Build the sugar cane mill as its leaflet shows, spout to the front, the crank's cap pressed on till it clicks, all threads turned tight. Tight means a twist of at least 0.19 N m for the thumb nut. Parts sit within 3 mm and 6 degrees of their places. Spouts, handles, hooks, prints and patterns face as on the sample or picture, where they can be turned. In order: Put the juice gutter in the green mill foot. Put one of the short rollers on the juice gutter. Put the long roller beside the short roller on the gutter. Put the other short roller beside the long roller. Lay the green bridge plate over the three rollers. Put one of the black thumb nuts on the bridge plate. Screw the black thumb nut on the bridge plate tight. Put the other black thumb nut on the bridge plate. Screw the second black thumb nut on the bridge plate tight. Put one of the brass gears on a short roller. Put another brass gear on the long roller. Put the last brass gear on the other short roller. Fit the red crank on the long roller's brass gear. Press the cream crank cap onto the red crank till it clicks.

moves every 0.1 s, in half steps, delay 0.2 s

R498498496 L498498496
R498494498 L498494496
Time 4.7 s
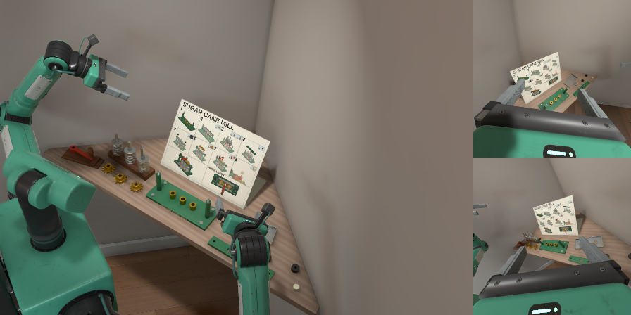C545 R527765465488540591593537496110e540812354 L438736558584552515520496402110e338782562

R500484498e500488502 L500484496e500484500
R500474496e498476500 L500472498e500472500
R498462496e498464498 L498460496e500462500
R498452496e502456502 L498452496e498452500
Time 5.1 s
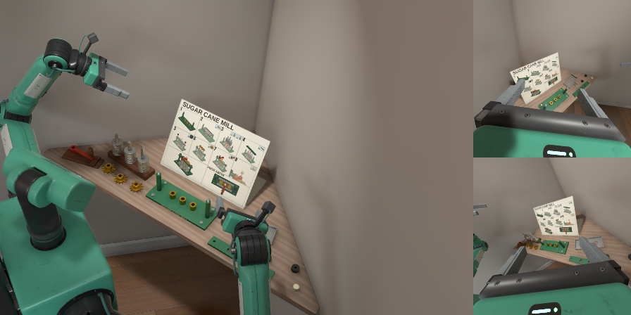C545 R527762466488540591593537496110e540810354 L438734558584552515520496402110e338780562

R498446498e504452506 L498446496e494444500
R500452498e502456504 L498452496e496450500
R500458496e500460500 L498458498e500458500
R500460496e500462500 L500460498e500460500
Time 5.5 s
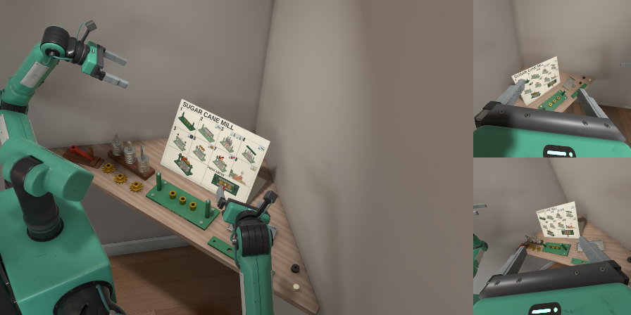C545 R527752465488540591593537496110e540801355 L438723558584552515520496402110e338770562

R498458498e500462502 L500458496e498458500
R498458498e500460500 L498458496e500458500
R498460496e498462498 L498458498e500460500
R500458496e498462500 L498458498e500458500
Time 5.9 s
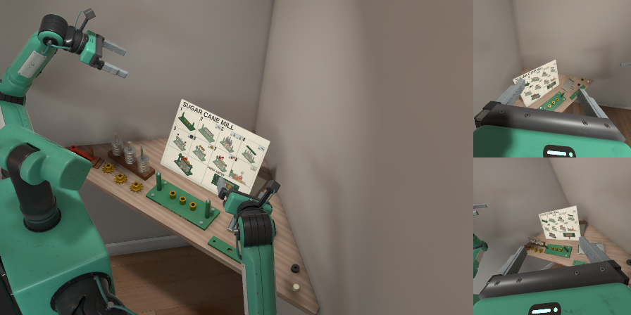C545 R527743466488540591593537496110e540791355 L438714558584552515520496402110e338760562

R500456496e500458502 L498454496e498456500
R498458496e500460500 L500458496e500458500
R498458496e500460500 L500458496e500458500
R498462498e498464500 L498462496e500464500
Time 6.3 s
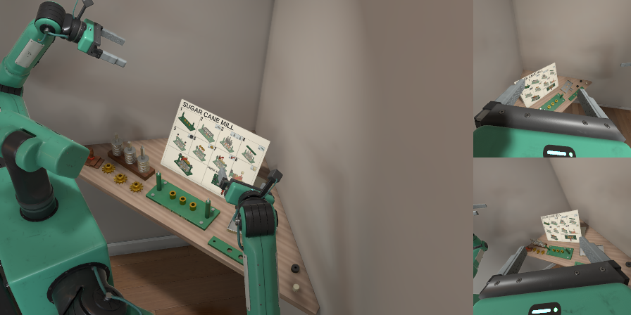C545 R527734465488540591593537496110e540782355 L438705558584552515520496402110e338751562

R500472498e494470496 L498470496e504476500
R498486498
R498496496
hold
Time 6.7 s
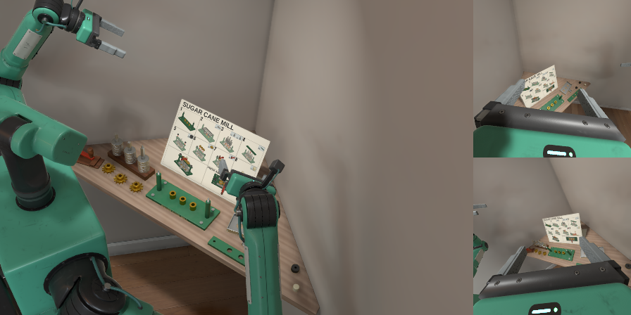C545 R527727465488540591593537496110e540774354 L438698558584552515520496402110e338744562

L498494498
hold
hold
B501500504
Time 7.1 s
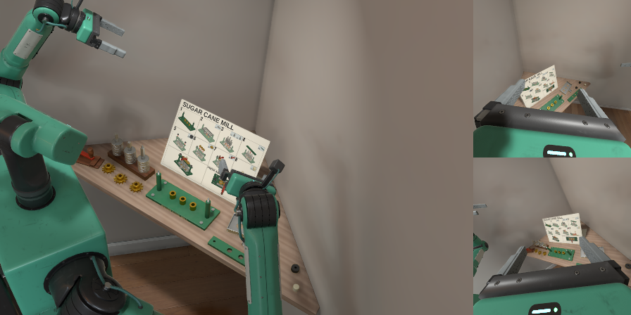C545 R527727465488540591593537496110e540774354 L438698559584552515520496402110e338744562

B503501516
B506502531
B510503545
B512504556
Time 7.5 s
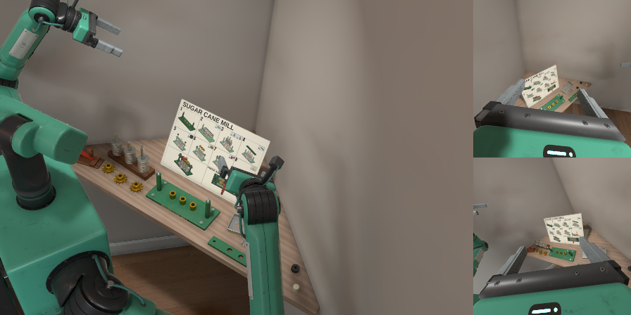C545 R526727470485539591593537499110e541774357 L434698560583552518523496403110e336744561

B513504564
B514504568
B514504568
B513505565
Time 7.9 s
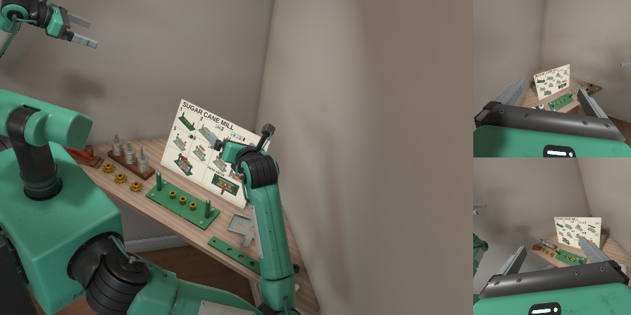C545 R517727496469540586592537516110e552774385 L410698568579553532540496409110e315744552

B512504558
B510503547
B507502534
L504496492 B504501519
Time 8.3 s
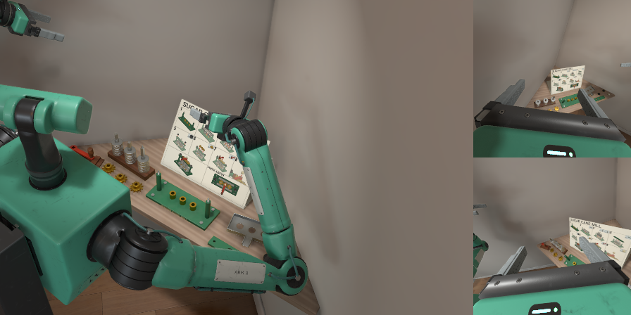C545 R502727521453540579587537533110e558774420 L384698572571552546557496418110e293744537

hold
hold
hold
hold
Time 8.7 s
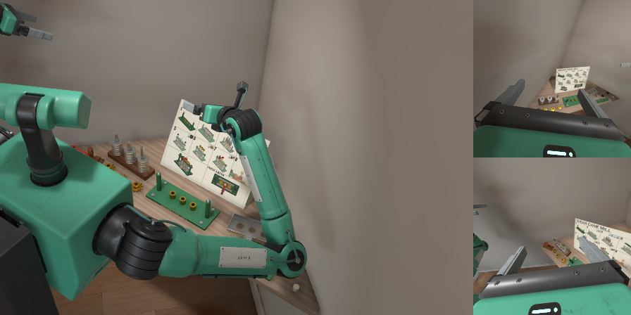C545 R498727527450540577585537537110e558774432 L378698571569552550561496421110e286744531

hold
R510520496496504498500 L508518502498496502500
R522546495492508496500 L516540507494492504500
R534572494488512493500 L525564513490488508500
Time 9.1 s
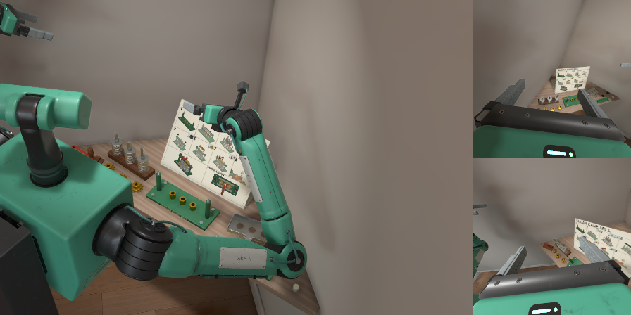C545 R498727527450540577586537536110e558774432 L378699572569553550561496421110e286744531

R542592492484516491500 L533584518486486509500
R544602492482518489500 L535594518486484509500
R545604490482518489500 L535596518486484509500
R545604488482518489500 L535596516486484509500
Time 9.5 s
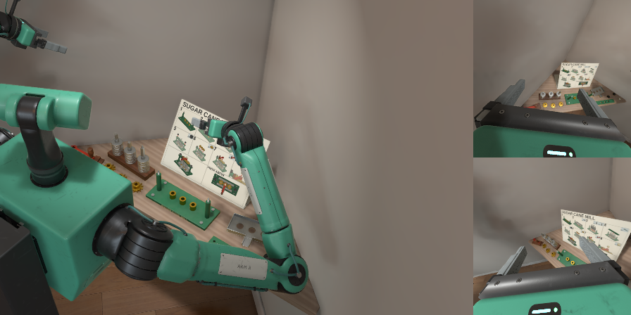C545 R506745526461551577591535524110e559777423 L384715576561561551569493428110e286746531

R543604486482518489460 L537596512486484509460
R543604482480516491460 L540596510485486511460
R543604480480516491460 L540594508487486511460
R543602478482516489470 L540594504488486509460e520328501
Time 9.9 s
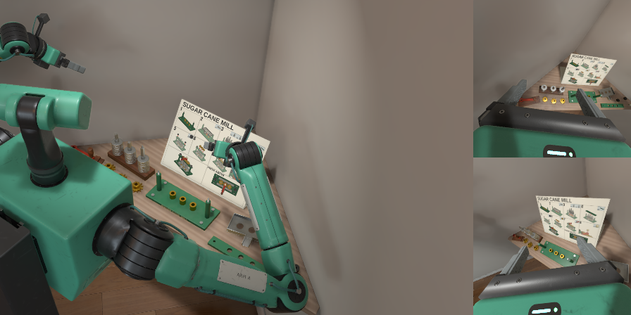C545 R516769523475564573595529507091e558781411 L392737580549571550578490438093e285740530

R543602476482516489500 L540594500488486509469e555338523
R543602476480516489500 L542596500487486511500e580366546
R543602474480516489500 L544596498489488512500e599398561
R539602472480516491500 L546596496490488510500
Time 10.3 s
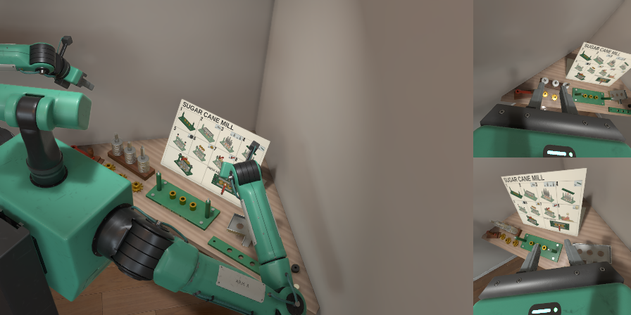C545 R525792519489575565597522492050e557784401 L401759581537579548585492448032e289707531

R537600470482514491500 L544594494490488510500
R538598466482514489500 L544592492490488510500
R538598464480514489500 L545592488492488508500
R536600466480514491500 L541594488492490508500
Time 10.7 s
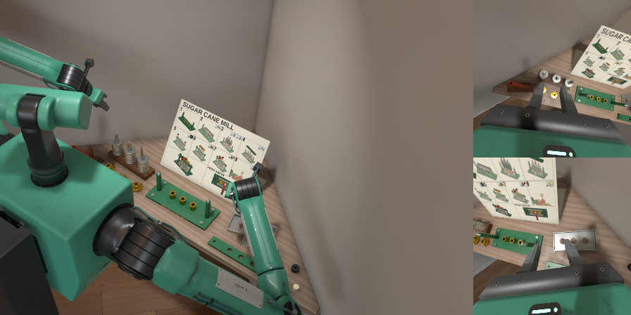C545 R534815513502584555597512478050e555786395 L410781581525586544590495457032e312690545

R530600467482512493500 L537596490492492508500
R521592475488508493500 L526590491496494506500
R513584483492506496500 L516578493498496504500
R506562490 L506558496
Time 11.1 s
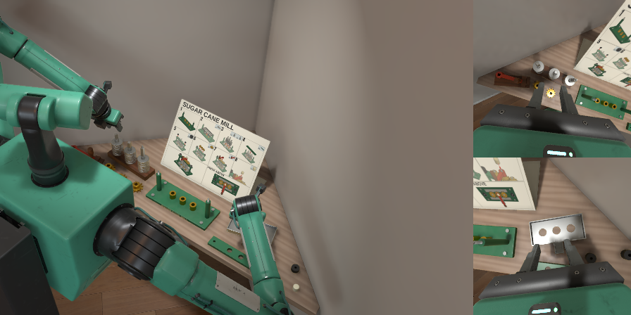C545 R542838505512590542595503468050e552790391 L419802579517590541593499464032e336693559

R500540494 L500538498
R498518498 L498518498
hold
L498498498500498500500
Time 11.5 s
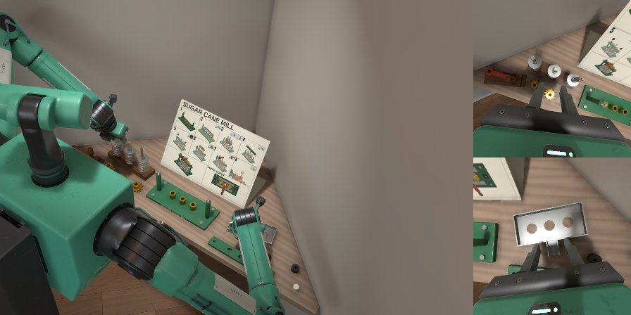C545 R543850503514591539594501466050e548794390 L421814579515590540594500465032e345701565

hold
hold
hold
hold
R498496498 L498496498
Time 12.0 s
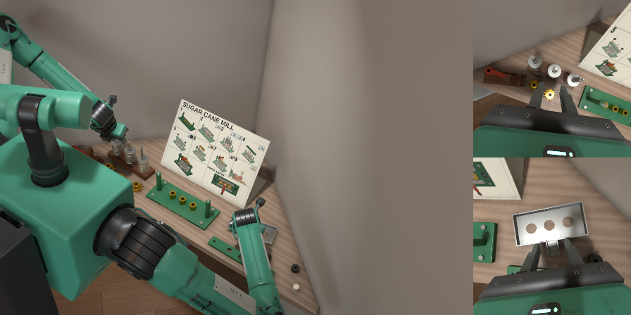C545 R543850504514591539594501466050e548794390 L421814579515590540594500466032e345702565

L496496496
R498496498
hold
hold
hold
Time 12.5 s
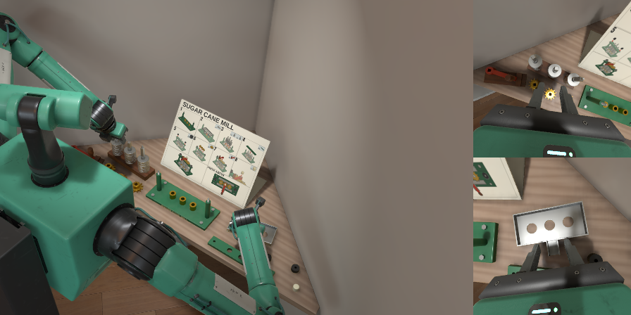C545 R543850504514591539594501466050e548794390 L421814578515590540594500466032e344702565

R498514496
R494528492498500498500
R494530494
R498524498
R500516498
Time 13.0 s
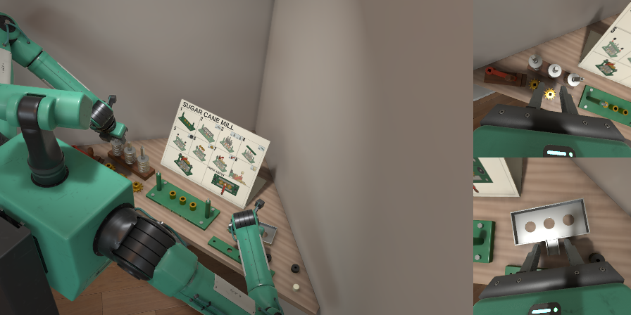C545 R543853503514591539594500466050e547795390 L421814578515590540594500466032e344702565

hold
R498498498
R498498498500500500460
R498498498500500500460
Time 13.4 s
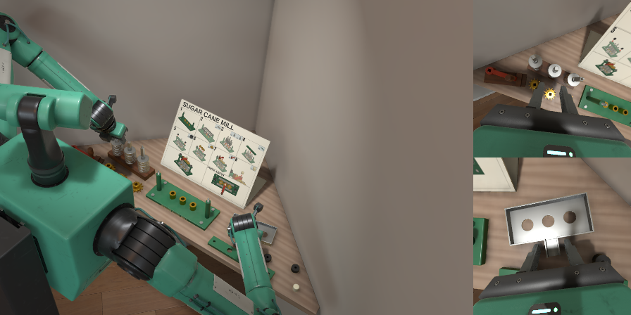C545 R543857503514591539594499466050e546796390 L421814578515590540594500466032e344702565

R500498498500500500461
hold
hold
hold
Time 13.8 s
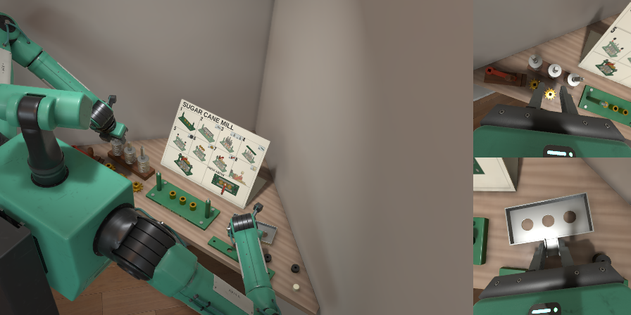C545 R543857503514591539594499466027e546796390 L421814578515590540594500466032e344702565

R498476498
R498452498
R496424500
R492404502
R486396503
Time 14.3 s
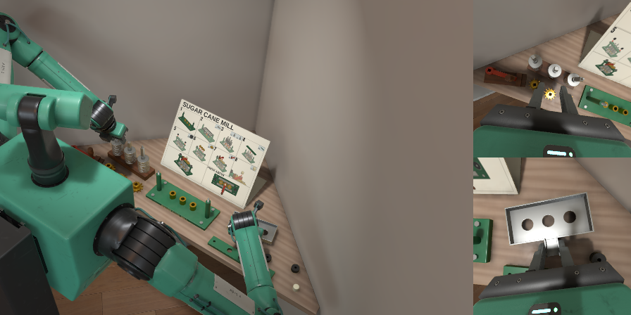C545 R543852502514591538594499466027e548795390 L421814578514590540594500466032e344702565

R476400507500502500500
R457414516500504500500
R437434523502506500500
R418462530502508500500
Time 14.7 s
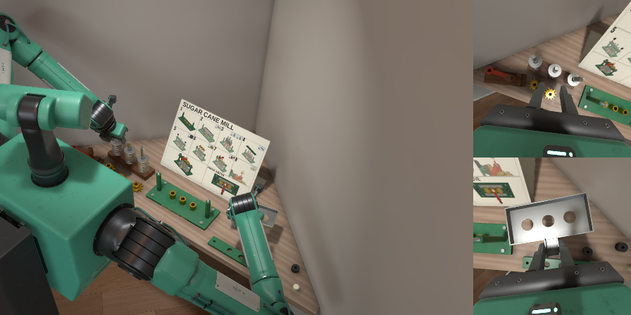C545 R540831504515591538594499465027e552790393 L421814578514590540594500466032e344702565

R406482536500508500500
R404492537500508500500
R404492537502508500500e468524587
R402492535502508500500e488496594
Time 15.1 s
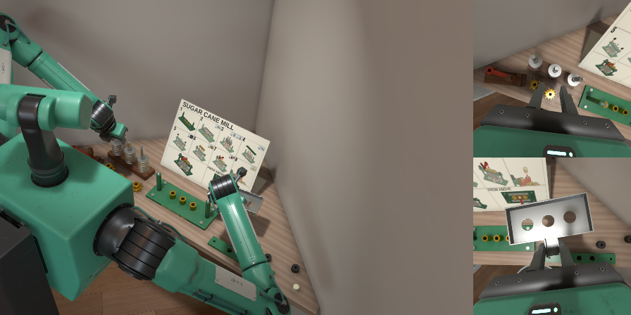C545 R523822510517591537592500460027e548796407 L421814578514590540594500466032e344702565

R402492535500508500500e497476600
R404492535500508500500e493468606
R404494535502508500500e487464605
R406504534502508500500e483462601
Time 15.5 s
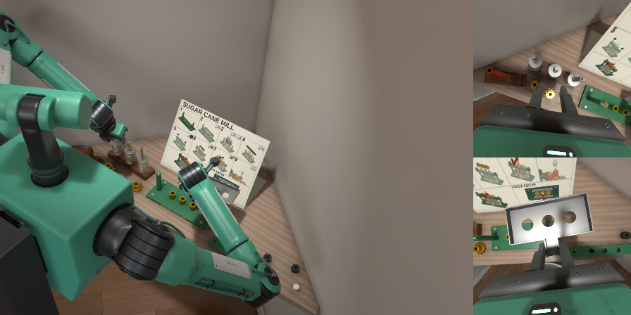C545 R501821519519591536589499454027e544797428 L420814578514590540594500466032e344702565

R416520530500506500500e480460591
R437552521500504502500e487464565
R461580512502504502500e490484534
R482588505e486512507
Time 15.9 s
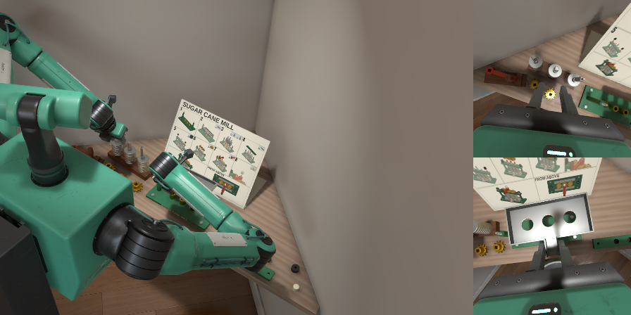C545 R481823527522591535586499449027e540789450 L420814578515590540594500466032e344702565

R492580502
R496558498
R500536496
R500516498
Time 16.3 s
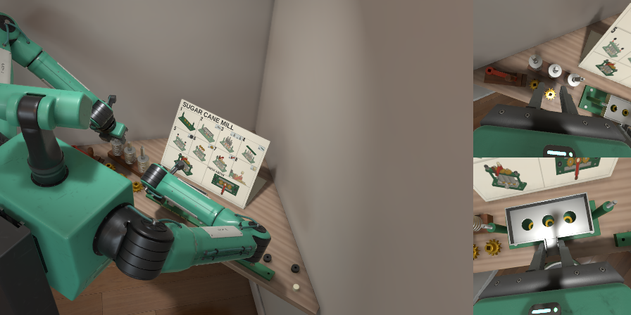C545 R475841529522591535585499447027e537790454 L420814578515590540594500466032e344702565

R500504498 L500498498
hold
hold
hold
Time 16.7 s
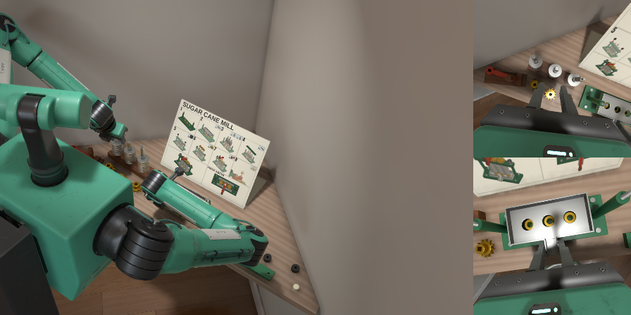C545 R475846529522591535585500447027e536792453 L420814578515590540594500466032e344702565

hold
R502496496
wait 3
R502500498
R502504498
R502508498
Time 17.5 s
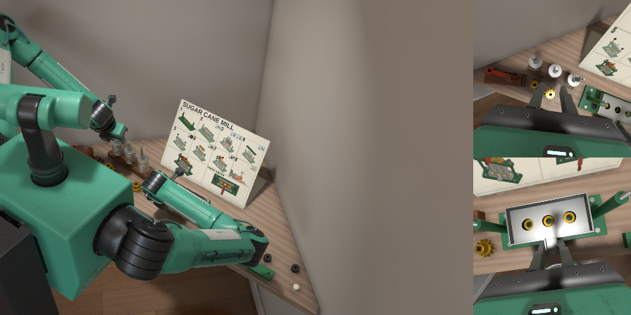C545 R475846529522591535585500447027e536792452 L420814578515590540594500466032e344702565

R502508498
R500506498
R500506498
R500508498
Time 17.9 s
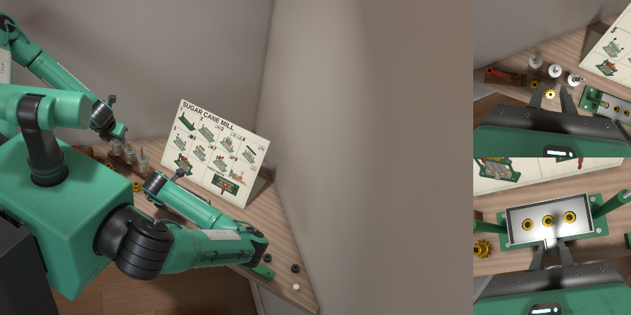C545 R476848529522591535585500447027e536792452 L420814579515590540594500466032e344702565

R500508498
R500508498
R500508498
R500506496
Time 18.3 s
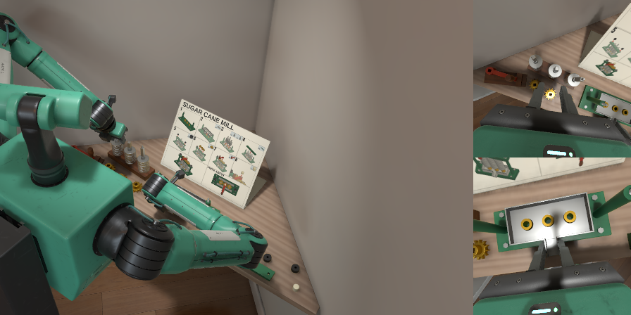C545 R476850529522591535585500447027e535793452 L420814578515590540594500466032e344702565

R500506496
R500508498
R500508498
R500504498
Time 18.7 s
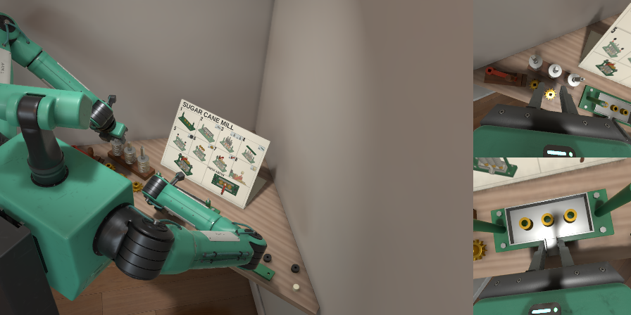C545 R476853529522591535585500447027e535794451 L420814579515590540594500466032e344702565

hold
hold
R502500498500502500514
R502498498
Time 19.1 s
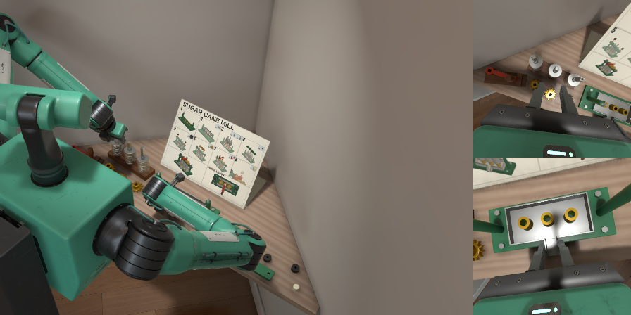C545 R476854529522591535585500447027e535794451 L420814578515590540594500466032e344702565

R500498498500500500500
hold
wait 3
R500478496 L482492489
R504458494500498500500 L463486482
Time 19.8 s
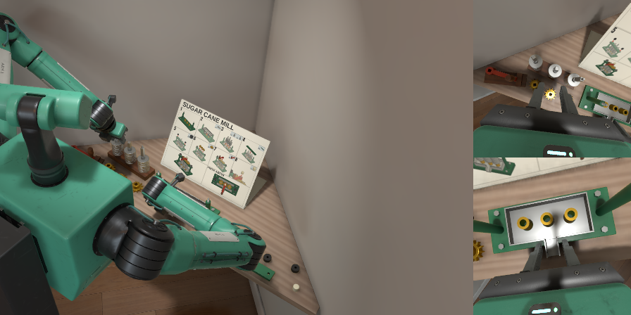C545 R476854529522591535585499447041e534794451 L420814578515590540594500466032e344702565

R519444483500490500500 L437478473e435490477
R539438470500482500500 L420472466e410490466
R558442459500476500500 L412468460e392498453
R566448453500472500500 L412468460e387506443
